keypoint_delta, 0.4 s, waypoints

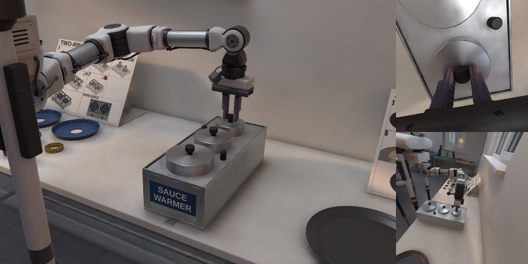R 106 416 1063, -1 100 1, -88 -1 48, 22. Base. Camera 1445, 1 41 91, 100 -2 0

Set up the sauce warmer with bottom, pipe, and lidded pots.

R500500500515500492485500508 B500500500
